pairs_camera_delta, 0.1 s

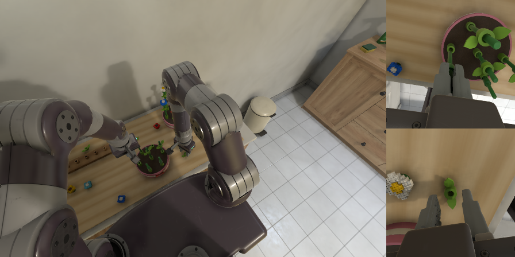R -41 119 899, 0 53 85, 81 50 -31, 32. L -263 109 741, -5 46 89, 86 -44 27, 7. Base. Camera 882, 0 -52 -85

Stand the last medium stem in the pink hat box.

R: position x=+0 y=+0 z=+0 | L: position x=+0 y=+3 z=+9 rotation rx=+0.1 ry=+0.0 rz=+0.0 grip=-7 | base forward=+0 left=+0 turn_left=+0.0
